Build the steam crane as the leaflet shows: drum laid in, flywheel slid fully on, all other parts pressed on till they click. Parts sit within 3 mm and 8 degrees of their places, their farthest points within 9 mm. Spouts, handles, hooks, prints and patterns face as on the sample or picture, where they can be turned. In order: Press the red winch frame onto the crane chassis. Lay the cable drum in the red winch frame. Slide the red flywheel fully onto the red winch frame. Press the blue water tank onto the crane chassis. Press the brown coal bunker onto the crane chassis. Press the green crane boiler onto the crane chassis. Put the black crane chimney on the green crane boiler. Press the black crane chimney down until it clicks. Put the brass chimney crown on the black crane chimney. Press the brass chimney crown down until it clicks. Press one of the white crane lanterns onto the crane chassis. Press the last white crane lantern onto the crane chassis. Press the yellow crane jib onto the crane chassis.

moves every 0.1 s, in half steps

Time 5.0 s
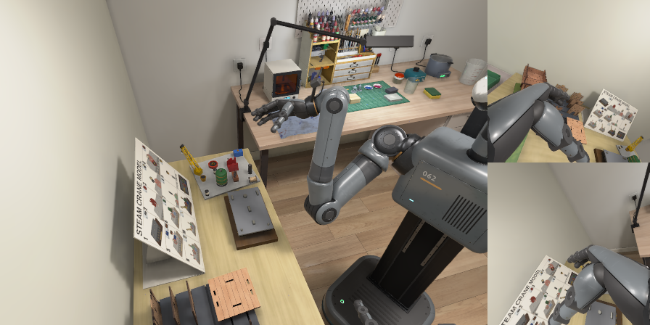C543 R514632442420538453457518588096t517487622i529606624m506607625r482607621e560690403 L544656303457537583585486550096t517513622i529394624m506393625r482393621e661681287

hold
R500494500 L500494500
R500482500e500482500 L500482500e500482500
R500468500e503468501 L500466500e500466500
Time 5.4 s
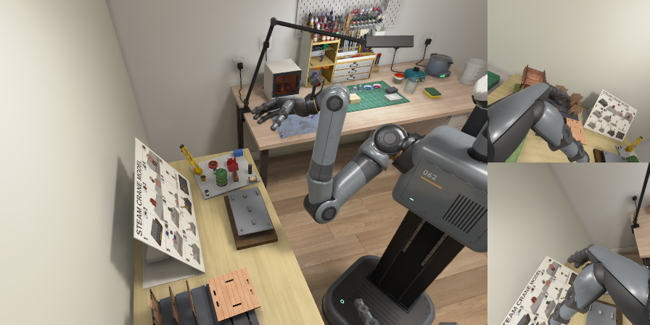C543 R514629442420539453457518588096t517487622i529606624m506607625r482607621e560688403 L543653303457537583585486550096t517513622i529394624m506393625r482393621e661680286

R501454502e498454501 L503452501e500456500
R503448501e493448500 L503448501e499454498
R500450500e494450499 L500450500e499454498
R500456500e498456501 L499458498e500456500
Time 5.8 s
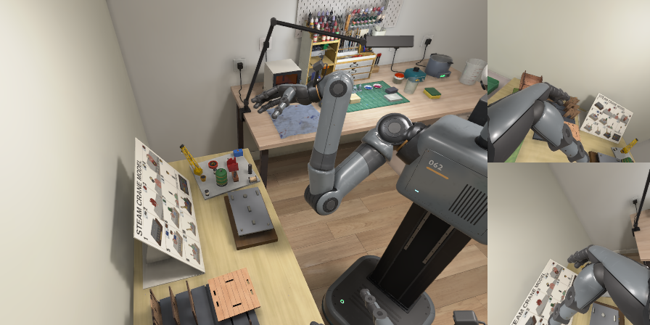C543 R514618442420539453457518588096t517487622i529606624m506607625r482607621e559677403 L544643303457537583585486550096t517513622i529394624m506393625r482393621e661670286

R500458500e500458500 L500460500e500458500
R501460502e502460499 L500460500e500460500
R501464502e504464500 L501462502e501462502
R500472500e512474500 L500472500e504466502
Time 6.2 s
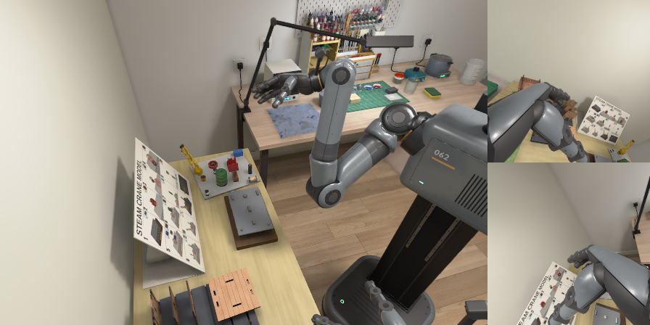C543 R514610442420539453457518588096t517487622i529606624m506607625r482607621e559669403 L544634303457537583585486550096t517513622i529394624m506393625r482393621e661661286

L500488500
hold
hold
hold
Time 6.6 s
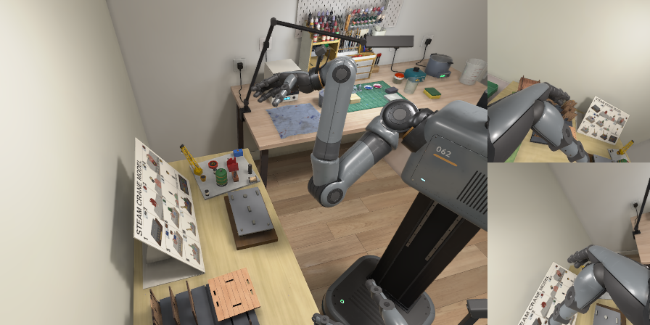C543 R514610442420539453457518588096t517487622i529606624m506607625r482607621e560667403 L544634303457537583585486550096t517513622i529394624m506393625r482393621e661659287

hold
hold
B500500496
B500500490
B500500482
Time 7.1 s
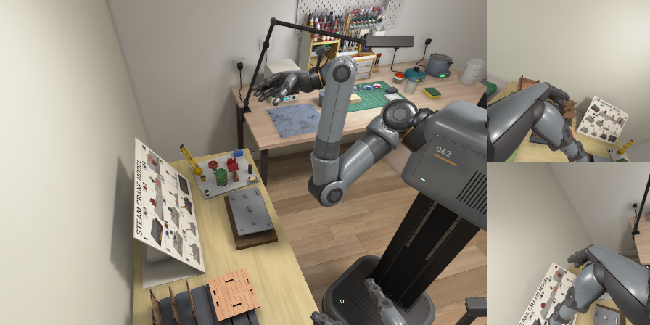C543 R515609443420538454458518589096t517487622i529606624m506607625r482607621e560667404 L543634304458537583586486549096t517513622i529394624m506393625r482393621e660659287

B500500474
R501500504 L498498504 B500500467
B500500460
L500500503 B500500454
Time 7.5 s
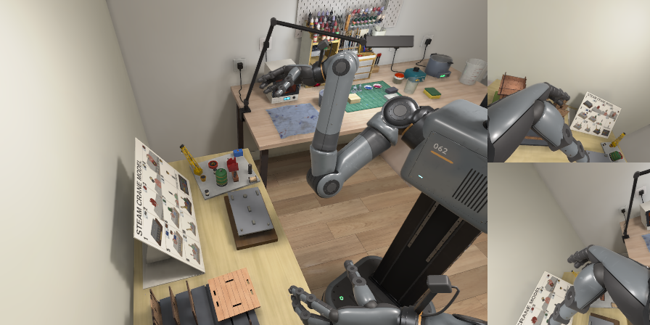C543 R518609455417539461465518592096t517487622i529606624m506607625r482607621e561667414 L535634314465537586589486543096t517513622i529394624m506393625r482393621e649659287

L500500503 B500500448
R501500502 B500500443
B500500438
B500500433
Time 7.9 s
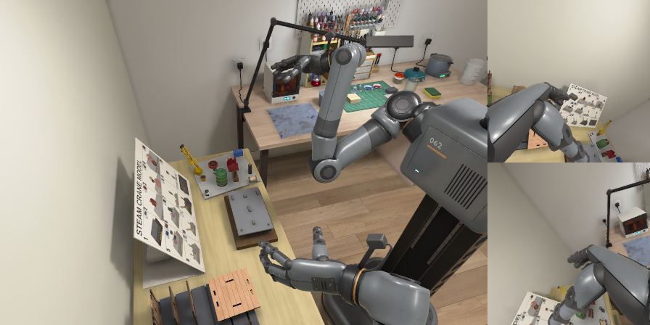C543 R530609480411539476482518597096t517487622i529606624m506607625r482607621e564667431 L521634339481537591596486526096t517513622i529394624m506393625r482393621e630659291

R500500503 B500500429
B500500424
L500500503 B500500421
R502498501 B500500418
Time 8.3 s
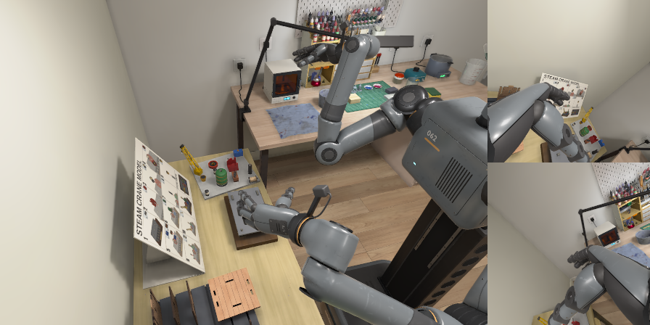C543 R550609508408539497504518598096t517487622i529606624m506607625r482607621e572667452 L510634372501537593599486504096t517513622i529394624m506393625r482393621e606659301

B500500416
B500500414
R502500501 B500500414
B500500414
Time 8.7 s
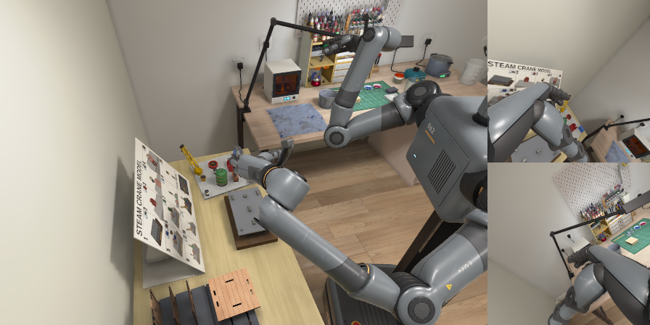C543 R580609533410539520528518594096t517487622i529606624m506607625r482607621e587667473 L507634411525537590597486479096t517513622i529394624m506393625r482393621e582659319

B500500414
B500500415
B500500417
B500500420
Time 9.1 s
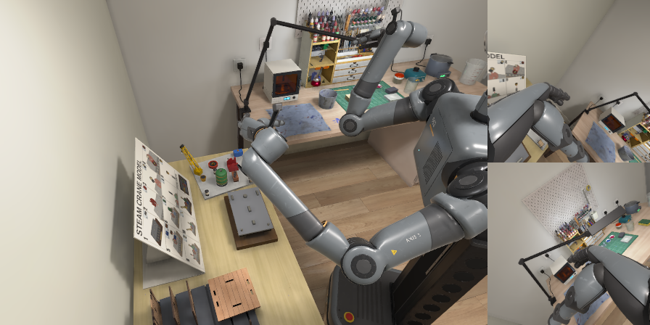C543 R615609550418539542551518584096t517487622i529606624m506607625r482607621e606667490 L514634450546537581589486456096t517513622i529394624m506393625r482393621e563659342

B500500423
L500498498 B500500427
B500500430
B500500435
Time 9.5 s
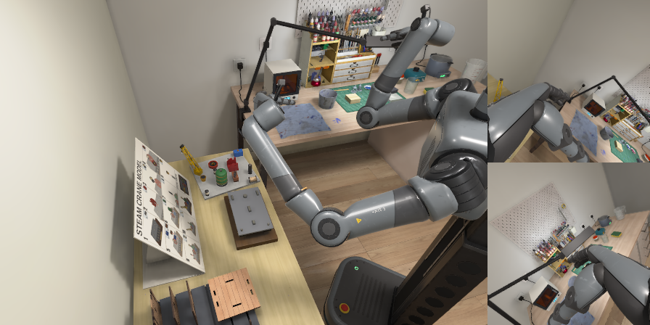C543 R648609557429539559568518571096t517487622i529606624m506607625r482607621e627667500 L528634482563537568577486437096t517513622i529394624m506393625r482393621e552659365

B500500441
R499500498 L499500498 B500500447
B500500453
R497498499 B500500459
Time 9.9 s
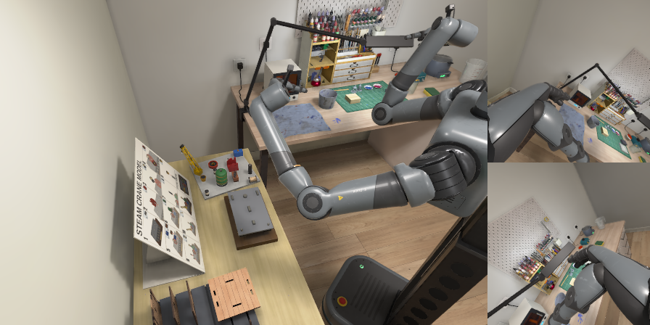C543 R673610557439539570579518559096t517487622i529606623m506607625r482607621e643667505 L542634503573537557565486426096t517513622i529394623m506393625r482393621e547659384

R497498499 B500500466
L499500498 B500500473
B500500479
B500500486
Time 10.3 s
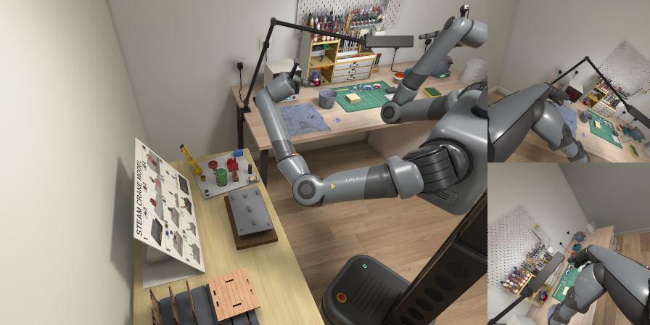C543 R685609556445539574583518552096t517487622i529606623m506607625r482607621e652667506 L551634512578537551559486421096t517513622i529394624m506393625r482393621e546659394

R497500499 L496498497
B502500503
B505500513
B510500524
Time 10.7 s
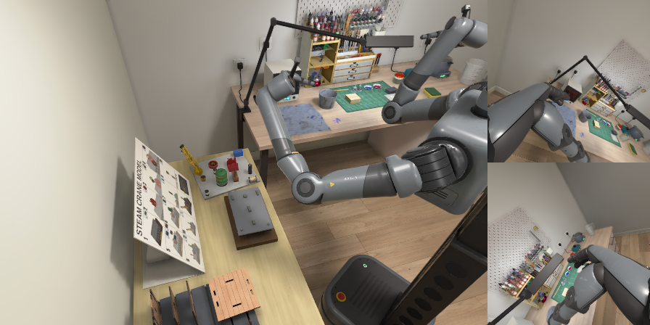C543 R686609556446538575584518552096t517487622i529606623m506607625r482607621e651667507 L551633513578537551559486420096t517513622i529394624m506393625r482393621e545659395

R495500503 L496502500 B515500536
B519501545
B523501553
R495498498 L497502497 B526501559
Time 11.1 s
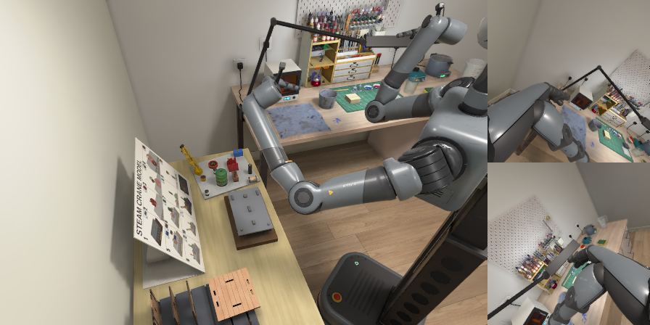C543 R660609563437538567576518562096t517487622i529606623m506607625r482607621e632667509 L532634503571537560568486428096t517513622i529394624m506393625r482393621e542659385

B529502565
L499500498 B531502572
R498500499 B533502577
B535503579
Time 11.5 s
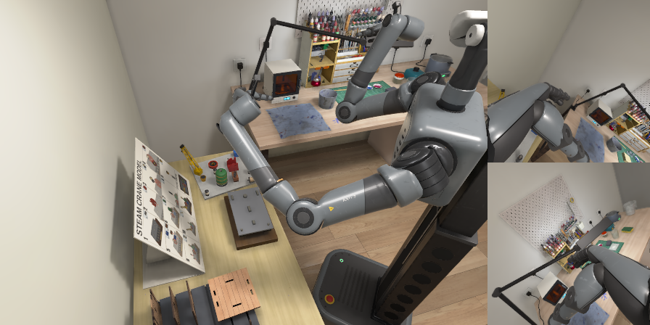C543 R617609568424539553562518576096t517487622i529606623m506607625r482607621e601667509 L504634482557537573582486444096t517513622i529394623m506393625r482393621e538659369

B536503582
B536503581
B536503579
L502498498 B535503577
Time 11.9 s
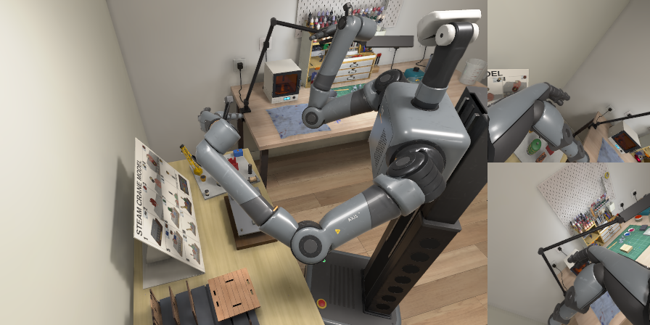C543 R566609561414539533542518589096t517487622i529606623m506607625r482607621e565667501 L477634451537537585593486465096t517513622i529394624m506393625r482393621e538659349

B533503574
B530502568
B528502561
B525502554
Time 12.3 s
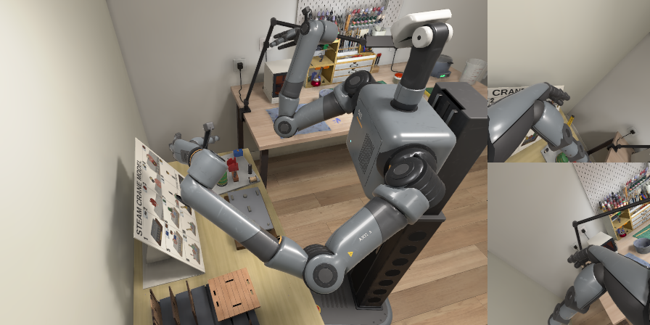C543 R525609546409539514522518596096t517487622i529606623m506607625r482607621e537667487 L461634419519537591598486485096t517513622i529394623m506393625r482393621e542659333

L503498503 B521502548
B517501538
B513501527
R505500503 L503498503 B508501518
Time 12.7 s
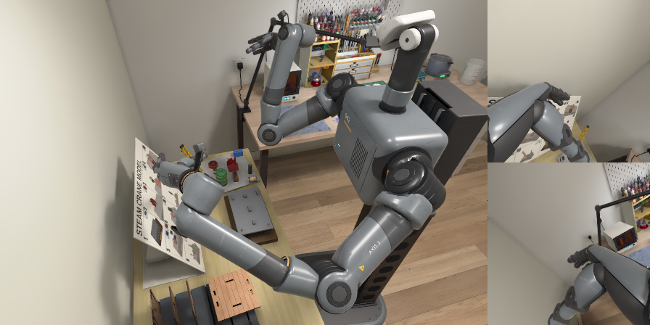C543 R503609533408539503510517598096t517487622i529606623m506607625r482607621e522667476 L455634400508537593599486497096t517513622i529394623m506393625r482393621e546659324

R506500505 B503501509
L504498506
hold
hold
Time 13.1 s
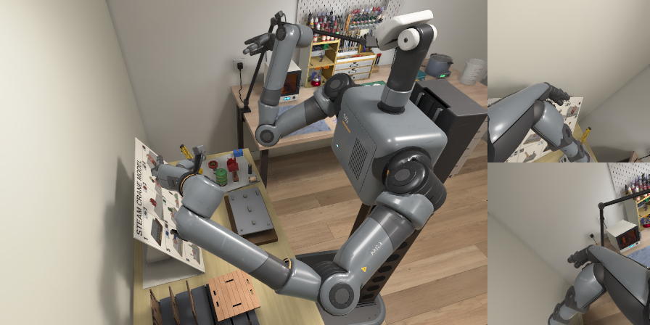C543 R501609532408539502509518598096t517487622i529606623m506607625r482607621e520667475 L454634399507537593599486499096t517513622i529394624m506393625r482393621e546659323

hold
R498500499
hold
hold
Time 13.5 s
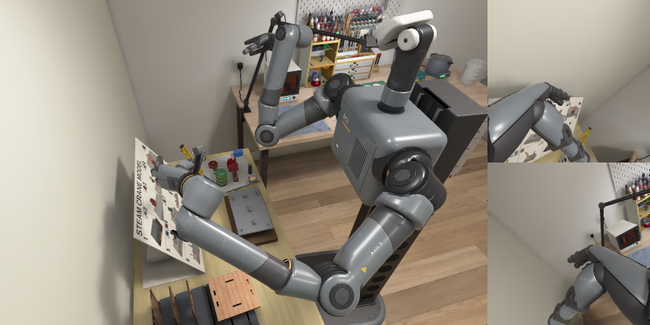C543 R501609532408539501509518598096t517487622i529606623m506607625r482607621e520667475 L454634398506537593599486499096t517513622i529394623m506393625r482393621e546659323

hold
hold
B500500500
E513503
E540508
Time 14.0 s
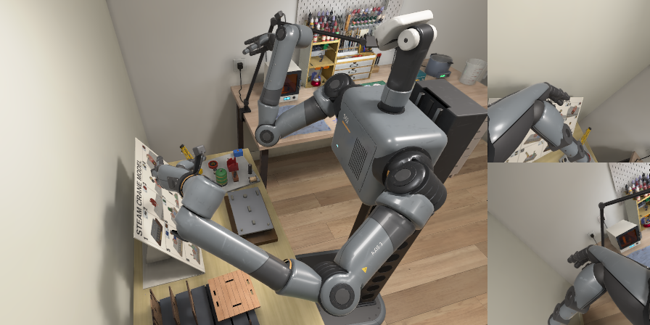C543 R501609532408539501509518598096t517487622i529606623m506607625r482607621e520667475 L454634398506537593599486499096t517513622i529394623m506393625r482393621e546659323

E575514
E604520
E621523
E621523
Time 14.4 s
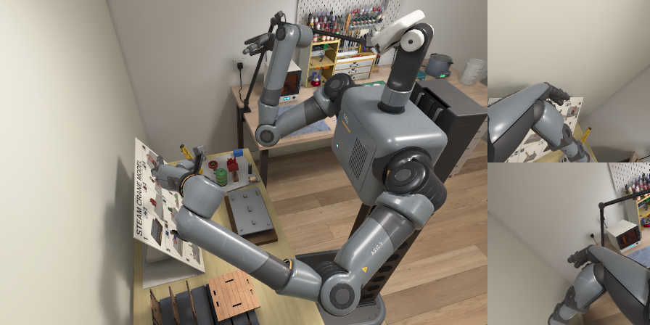C543 R501609532408539501509518598096t517487622i529606623m506607625r482607621e520667475 L455634398506537593599486499096t517513622i529394623m506393625r482393621e546659323

E604520
E572514
hold
hold
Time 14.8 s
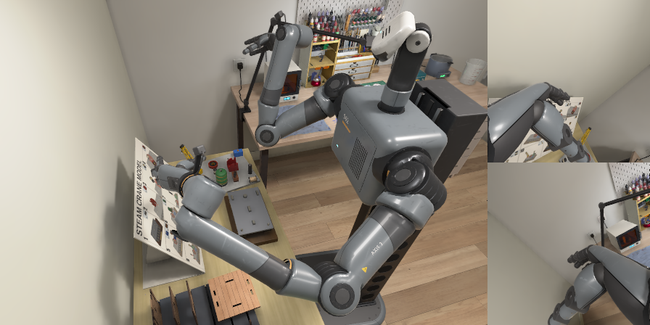C543 R501609532408539501509518598096t517487622i529606623m506607625r482607621e520667475 L455634398506537593599486499096t517513622i529394623m506393625r482393621e546659323

hold
hold
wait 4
Rr501490501
Rr504458495
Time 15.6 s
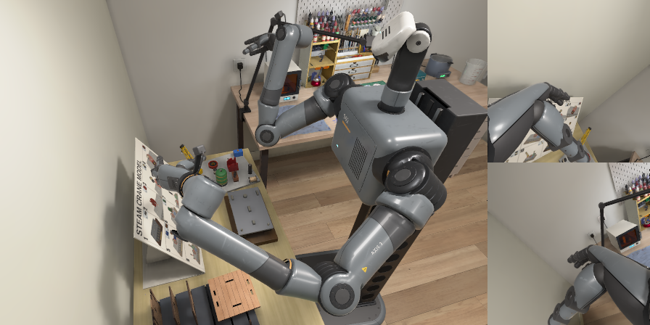C543 R501609532408539501509518598096t517487622i529606623m506607625r482604621e520667475 L455634398506537593599486499096t517513622i529394623m506393625r482393621e546659323

Rr505437468
Rr503450449
Rr501478455
hold
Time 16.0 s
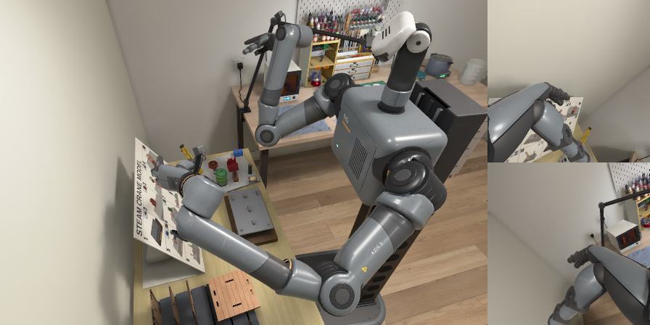C543 R501609532408539501509518598096t517487622i529606623m506607625r487540581e520667475 L455634398506537593599486499096t517513622i529394623m506393625r482393621e546659323

Rr500500492
Lr500501500
R494500502502498499500t500506502i499494501m500494500 L500496500t500496501i500504501m500505500r500505500
R487502505506498498500t500511502i499489501m500488500 L500492500
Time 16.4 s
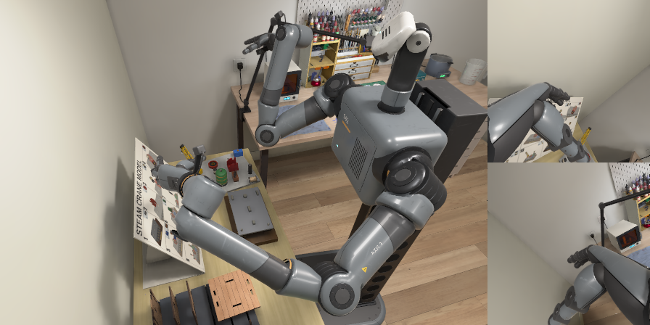C543 R501609532408539501509517598096t517487622i529606624m506607625r487540567e520667475 L455634398506537593599486499096t517512622i529394624m506393625r482394621e546659323

R479504505515494495500t500512501i499489500m500488500 L503488497i500504501m500505500r500505500
R472506503527486493500t500512500i499488500m500488500 L508486493t500493501i499506500m500505500r500505500
R467508503538480489500t500510500i499488500m500488500 L516486484t500492501m500505500r500505500
R466512499548476486500t500506500i499494500m500494500 L524488477i500504500m500505500r500505500
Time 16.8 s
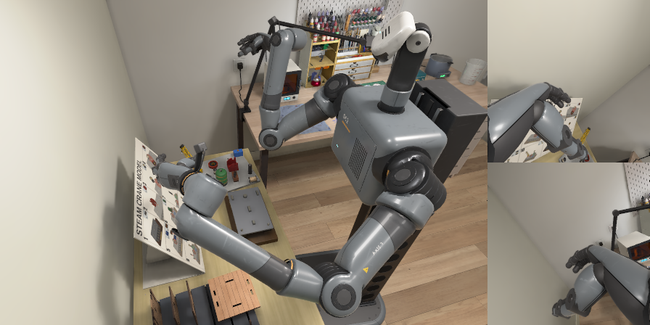C543 R495611533410544501500498600068t517504624i527587625m506589625r487540567e525673476 L456631397506537593599486499085t517504624i528403625m506401625r483402621e547658322

R466516495552470484500t500506500i500496500m500495500e540542499 L530490471500498500500t500496500i500505500m500505500r500505500
R468518492552468484500m500499500e517516458 L535492467498496501500t500497500i499505500m500505500r500505500
R471518489550466485500t500510499i500495500m500495499r500501498e489484419 L539494459498494501500t500497500i500505500m500505500r500505500
R471520484550464485500t500499500i500499500m500499500r500501500e478468412 L542498456497492499500t500496500i500505500m500505500r500505500
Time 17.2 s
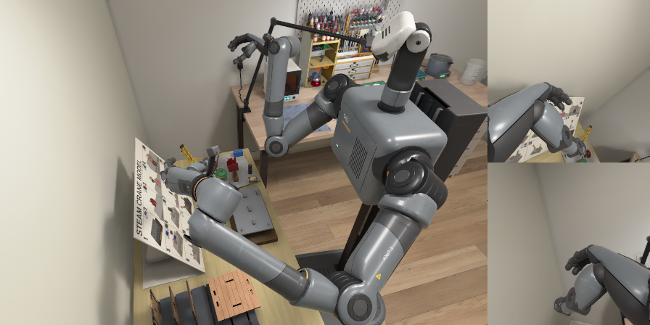C543 R488615532416555499475463589056t517511624i527583625m506584624r487540566e529676468 L463629390503538592599486502074t517499624i528409625m506408625r483408621e554659316

R473522484550464485500t500506500i500496500m500495500r500500499e483470438 L543500453497490499500i500505500m500505500r500505500
R476524485550462485500t500498500i500501500m500500501r500500501e498494482 L544500455497490499500t500497500i500505500m500505500r500505500
R478526486549460483500e516524528 L545500459498490501500t499497500i500505500m500505500r500505500
R483528487547460484500m500502500r500500501e527538554 L544502462498490501500t499497500i500505500m500505500r500505500
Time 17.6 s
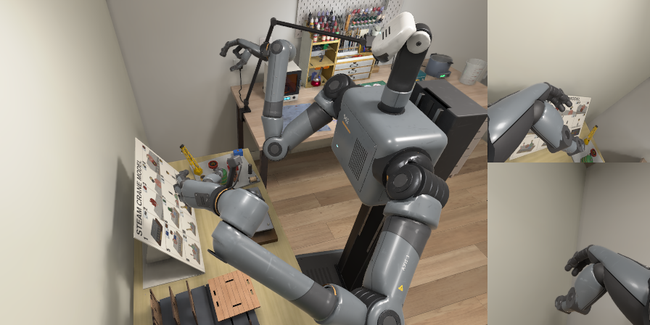C543 R482620528423564499448439560053t517512623i527582625m506582625r487541566e528675463 L472629380496539592598486511064t517495624i527415625m506414625r484414621e565659308

R484530484544458485500t500498500i500501500e525532555 L543504460497490499500t500497500i500505500m500505500r500505500
R483530481541456484500e523526554 L544504455499490498500t500497500i500505500m500505500r500505500
R484530478541454484500e538532574 L543506453500490500500t500497500i500505500m500505500r500505500
R487532479542452486500e558540594 L544508455500490500500t500497500i500505500m500505500r500505500
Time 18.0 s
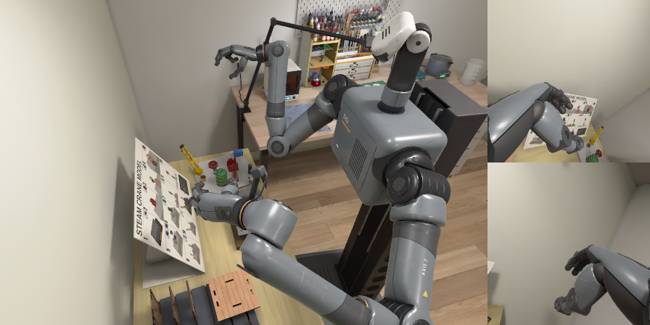C543 R479627524432573498427434518056t517510623i527583625m506583625r487541567e534682476 L481630370488540591597486519054t517492624i526421625m506420625r485421621e578660303

R491538480539450484500e564534599 L545510459498490501500t500496500i500505500m500505500r500505500
R491540480537450483500e545516575 L543510460498488501500t500496500i500505500m500505500r500505500
R492540475535448484500e538506567 L543512458500488500500t500496500i500505500m500505500r500505500
R491540474533448486500e551502582 L542516456502488499500t500495500i500505500m500505500r500505500
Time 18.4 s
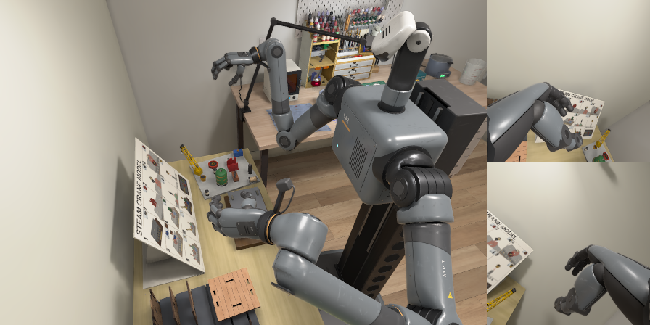C543 R477635519442582497422444472056t517510623i527583625m506583625r487541567e545686493 L491632361480541589595487528044t517487624i526428625m506427625r485427621e593662302

R495544474531448487500e564498594 L542520456502488499500t500495500i500505500m500505500r500505500
R498548475531446485500e567486596 L541520460500488500500t500494500i500505500m500505500r500505500
R500550477528444484500e562472593 L540524463500488500500t500494500i500505500m500505500r500505500
R500554475526444485500e549466581 L538528464502488499500t500494500i500505500m500505500r500505500
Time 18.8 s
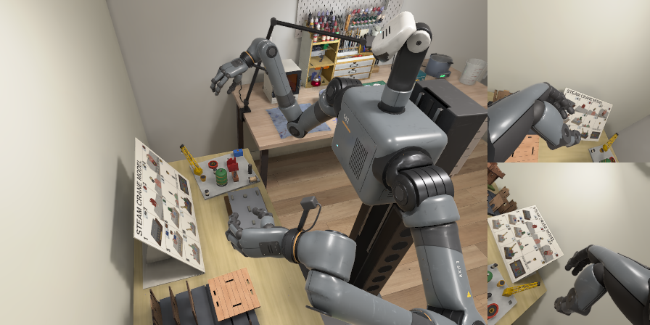C543 R476645513453588496437463432056t517510623i527583625m506583625r487541567e558684513 L499637352471540587592486537031t517481624i525434625m506433625r486433621e608667305

R501560472525444485500e537464565 L536534462502488499500t500494500i500505500m500505500r500505500
R505562471525442485500e531460559 L534538465503488501500t500494500i500505500m500505500r500505500
R508568474523442486500e525458553 L530544471503488501500t500494500i499505500m500505500r500505500
R511576475519442487500e518458547 L524550477503490501500t500494500i500505500m500505500r500505500
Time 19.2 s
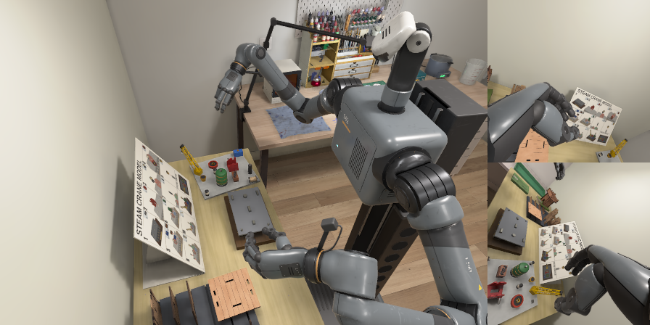C543 R478659507464593496470484406056t517510623i527583625m506583625r487541567e565675526 L507645344463538585588486545017t517474624i525440625m506439625r486439621e621673313

R512586473516442486500e514456542 L518552485502492499500t500494500m500504500
R514598472516440486500e506464530 L509552490t500494500
R517610475515446488500e506470523 L504546494500498500500t500494500
R518618479509454490500e507484514 L501540496t500496498i500502499m500501499
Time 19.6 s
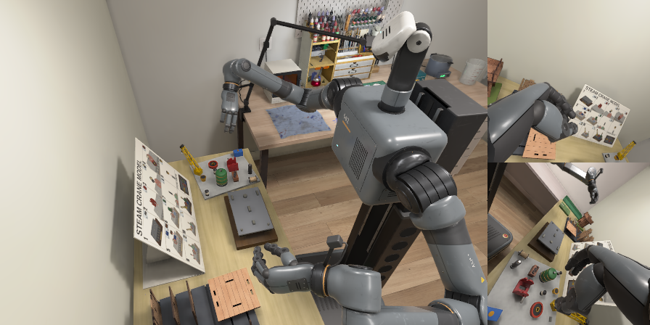C543 R480677502475597494507496400056t517510623i527583625m506583625r487541567e567667533 L509655342459537583586486548008t517467624i524443625m506443625r487443621e629677321

R516614486506466494500 L501530497t500497500i500499500m500500499
R511604490503480497500 L502522499t500499500i500499500m500499500
R508582493501490497500 L500516500m500500501
R505558496 L500512500
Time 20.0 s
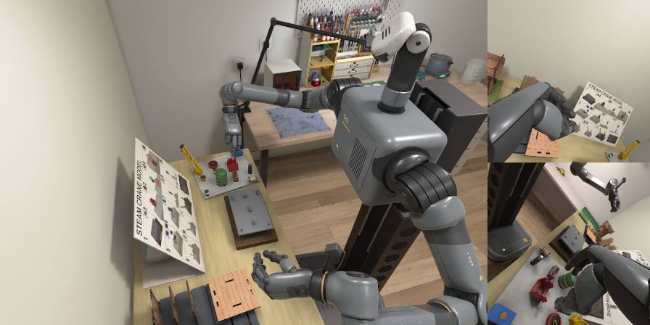C543 R484703499481598493529499404056t517510623i527583625m506583625r487541567e569670532 L509661342459537583586486549004t517464624i524443625m506443624r487443621e631678323

R499536498 L500510500
R499522498 L500506500
R500510500 L500504500
hold
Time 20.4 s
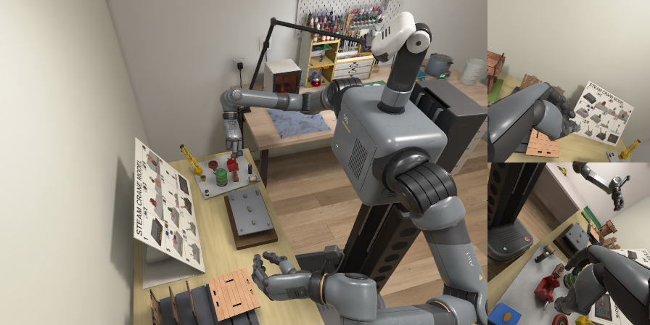C543 R484708499481598494529499404056t517510623i527583625m506583625r487541567e569671531 L509663342459537583586486549004t517464624i524443625m506443625r487443621e631678324

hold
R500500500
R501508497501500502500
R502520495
